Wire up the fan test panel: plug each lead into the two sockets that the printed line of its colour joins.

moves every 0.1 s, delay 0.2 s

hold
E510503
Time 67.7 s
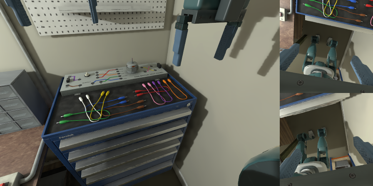C536 R533529320500600500596500529110e594486278 L460509317501600500595499531110e425478254 E482537

E532511
E557520
E569525
E559522
hold
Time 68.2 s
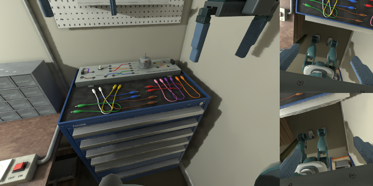C541 R552527310500600500600500508110e603484256 L480507323501600500600499510110e433476270 E495541

hold
hold
hold
hold
hold
hold
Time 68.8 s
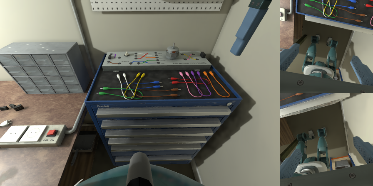C543 R559527305500600500600500499110e605483247 L489506325501600500600499501110e436475276 E500543

R500498500 L500498500
R500492500e500492500 L500492500e500492500
R500483500e500483500 L500484500e500483500
R500476500e500477500 L500476500e501478500
R500473500e498477500 L500472500e502478500
R500476500e499478500 L500476500e501479500
R500479500e500479500 L500480500e500479500
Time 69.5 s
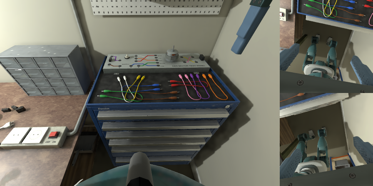C543 R559526306500600500600500499110e605482247 L489505325501600500600499501110e437474276 E500543

R500480500e500479500 L500480500e499479500
R500480500e500479500 L500479500e499479500
R500484500e501480500 L500483500e498479500
R500491500e502486500 L500491500e497485500
L500498500
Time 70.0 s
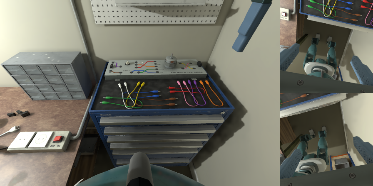C543 R559525305500600500600500499110e605482247 L489505325501600500600499501110e437474276 E500543

hold
hold
hold
hold
B499500504
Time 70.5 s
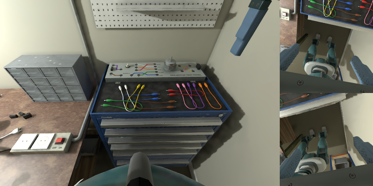C543 R559527306500600500600500499110e605483247 L489506325501600500600499501110e436475276 E500543

B497501513
B495502525
B493502537
B490503548
B488504558
B486504566
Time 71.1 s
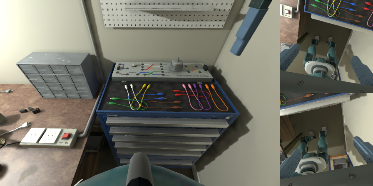C543 R559527305500600500600500499110e605483247 L489507325501600500600499501110e436475276 E500543

B485504572
B484504577
B483504580
B483504580
B484504578
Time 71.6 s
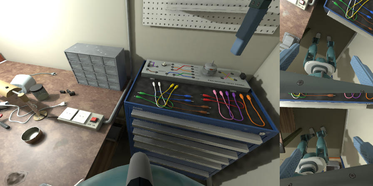C543 R559527306500600500600500499110e605483247 L489507325501600500600499501110e436475276 E500543

B485504575
B486504570
B487504563
B488503555
B491503544
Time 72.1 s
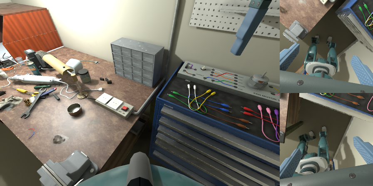C543 R559527306500600500600500499110e605483247 L489506325501600500600499501110e436475276 E500543

B493502533
B496501521
B498500510
hold
hold
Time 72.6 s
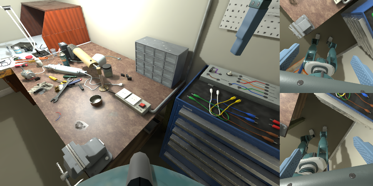C543 R559527306500600500600500499110e605483247 L489506325501600500600499501110e436475276 E500543

hold
hold
hold
L500501501
L499505502500501501500
L498511505499502501500
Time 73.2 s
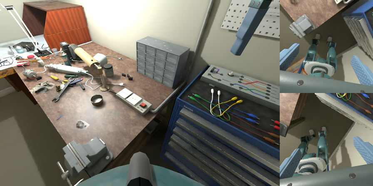C543 R559527306500600500600500499110e605483247 L489507325501600500600499501110e436475276 E500543

L497518507498502502500e494509513
L495524510498503502500e491514518
L494529512499505503500e489517520
L494534512499506503500e489520521
L494538512499506503500e487523524
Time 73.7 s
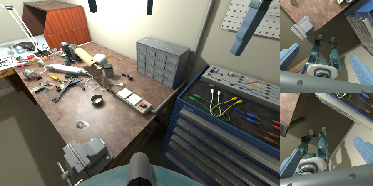C543 R559527305500600500600500499110e605483247 L486519329497600498600503494110e433481283 E500543

L494543513499507502500e486528525
L494546514500508501500e484533526
L495547513501509500500e483537525
L496547512503510499500e482540524
L496548512504509498500e481544521
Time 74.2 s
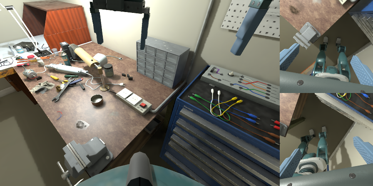C543 R559527305500600500600500499110e605483247 L484539336494600498598506482110e425496296 E500543

L497547511505509497500e480548518
L498546511507508496500e480551515
L498543511509507494500e480552511
L497540510510505493500e477553505
L495535510510504493500e479553501
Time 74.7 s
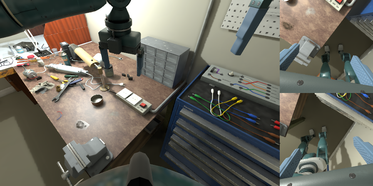C543 R559527306500600500600500499110e605483247 L482566342502599511594502466110e415522305 E500543

L494531509511502493500e479552497
L493528509512501493500e480548492
L490524509513499493500e480545488
L488518509513498493500e482544485
L486515508513497494500e484540483
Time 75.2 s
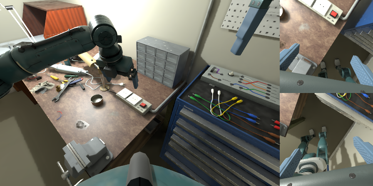C543 R559526305500600500600500499110e605483247 L479580347513595529593498464110e404547302 E500543

L484513506512496496500e485535482
L483509505512496497500e485529481
L483506505511496497500e486525481
L483504504510496498500e489522482
L484503502509496499500e491518484
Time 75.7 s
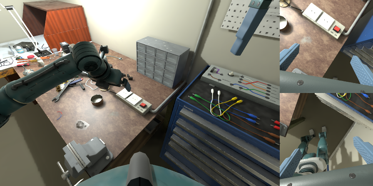C543 R559527306500600500600500499110e605483247 L469586350518583552595498470110e396566293 E500543

L487502501507496499500e492515486
L489501501506497499500e494510489
L492500501504498500500e496507492
L495500500503499500500
hold
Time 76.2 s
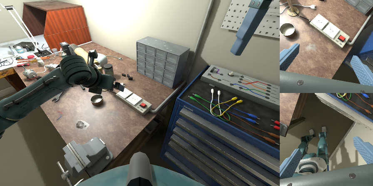C543 R559527306500600500600500499110e605483247 L463587351516577562597500475110e392573286 E500543

hold
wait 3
R501500500
R505500501501502500500
R512501502503504500500
R519501503505506500500
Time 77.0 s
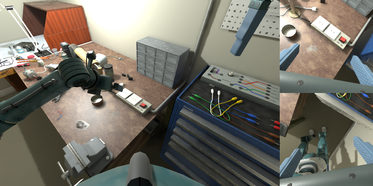C543 R560527306500600500600500498110e605483247 L463587351516576563597500475110e392573285 E500543

R526502504506508499500
R532503505507510499500
R537506505508512500500
R540509505510513501500
R542512505510513501500
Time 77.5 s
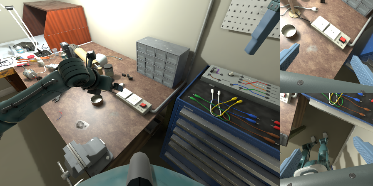C543 R575529308501599511598501482110e614490240 L463587351516576563597500475110e392573285 E500543

R541515506510514501500
R539519507511514501500e521538484
R535523510512513502500e521544487
R529526513512512503500e520549494
R520528517512510503500e517551502
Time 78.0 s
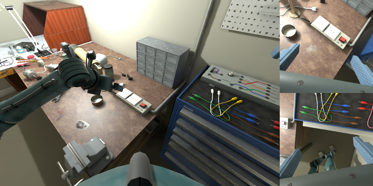C543 R595538311503595530591510460110e626510232 L463587351516576562597500475110e392573285 E500543

R510529522512508503500
R499528526512504502500
R490530530511500501500e504553524
R480532533509494499500e500550532
R471536535507489497500e494547536
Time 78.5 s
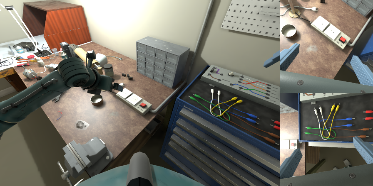C543 R598553324503587549586524454110e632538238 L463587351516576563597500475110e392573285 E500543

R462535535506484494500e489543539
R454534532506482492500e484540540
R447528529507481492500e480535540
R441521525508481491500e478531539
R438515521509481491500e475525538
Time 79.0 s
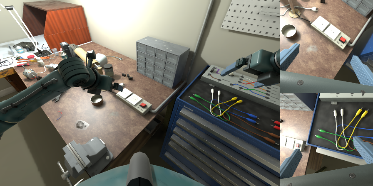C543 R580570340497581558596519479110e625560259 L463587351516576563597500475110e392573285 E500543

R437509517510481491500e474520536
R438504513511481492500e473516533
R440501508511482492500e473513530
R444500505509484493500e474509527
R451503502506488495500e476505523
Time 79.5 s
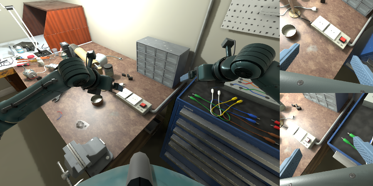C543 R544575349486570570598501518110e611570278 L463587351516576562597500475110e392573285 E500543

R465513502500493497500e482503517
R483523502494499499500e490501510
R499525502490503501500e497499504
R505521501490504502500e501498500
R505514500493503501500e502498499
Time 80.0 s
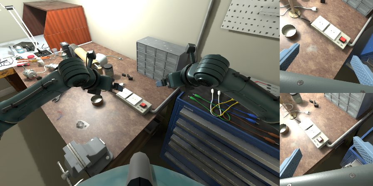C543 R529582351483572568596496529110e603572286 L463587351516576562597500475110e392573285 E500543

R503506500497502501500
hold
hold
hold
Re494510499
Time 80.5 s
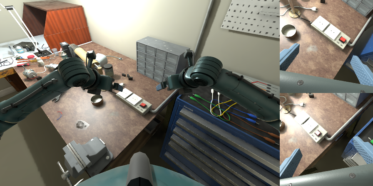C543 R531587351484577562597500525110e603571286 L463587351516576563597500475110e392573285 E500543

Re486523497
Re480532495
R500500501e476533495
R500500501501500499500e473533494
Re470531494
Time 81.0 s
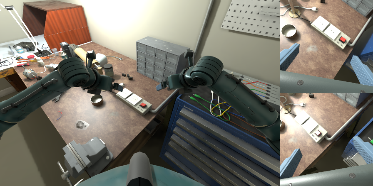C543 R530587351483577562597501525110e596583284 L463587351516576562597500475110e392573285 E500543

R501499500e467529493
Re465527493
R501500500500501500500e467522493
Re480512496
hold
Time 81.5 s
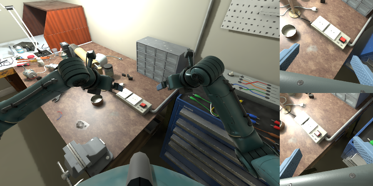C543 R531587351483577562597500525110e579598280 L463587351516576563597500475110e392573285 E500543

hold
hold
B501499498
B504497490
B508493478
R501501501 B512489465
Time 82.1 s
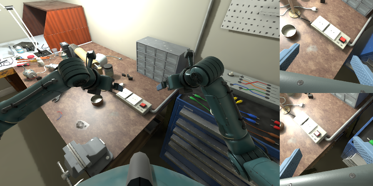C543 R531587351484577562597500525110e578599280 L463587351516576563597500475110e392573285 E500543

B517485454
B520482444
B523479435
B525477428
B527475424
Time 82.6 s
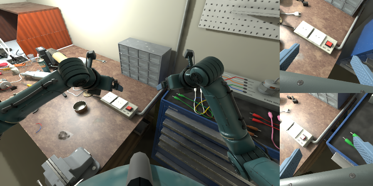C543 R531587351484577562597500525110e580599279 L463587351516576562597500475110e395573289 E500543

B527474421
B527474420
B527474421
B526476425
B524478431
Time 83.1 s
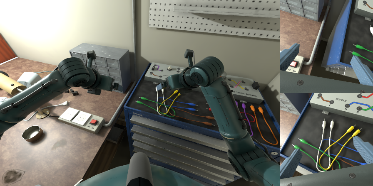C543 R531587351484577562597500525110e578598280 L463587351516576562597500475110e392573285 E500543

B522480438
B519483447
B515486458
L499500500500500500500 B511490469
B506494482
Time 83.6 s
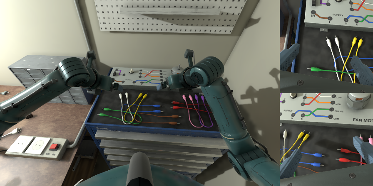C543 R531587351484577562597500525110e577598279 L463587351516577562597500475110e392573285 E500543

hold
hold
hold
hold
L501500500
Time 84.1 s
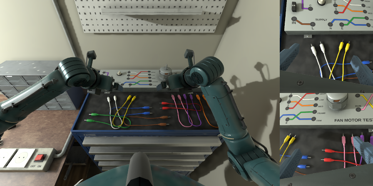C543 R531587351484577562597500525110e578599280 L463587351516576562597500475110e392573285 E500543

hold
hold
hold
R496501500500502503460 L500501502503502498460
R491501499501505506460 L500503505507505495460
R483502497501508510460 L499505509513509492460
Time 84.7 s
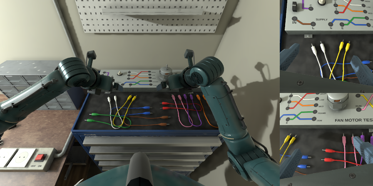C543 R530587351483576562597502524106e577599280 L463587351517575563597499474105e391573284 E500543

R476503496502511514460 L499506512519512490460
R473504496502513517460 L499506513523513489460
R472504496502514519461 L499506513524512488460
R473504496501513519500 L499506513525511488460
R475503497501511517500 L499505511524510490464
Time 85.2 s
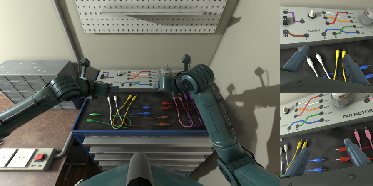C543 R520588349479570568597523507065e566606274 L463590356540550577590495457064e382578268 E500543

R481503497501508513500 L499503507519507493500
R488502498500506509500 L500501504513504495500
R494501499500503505500 L500500502507502497500
L500500501
hold
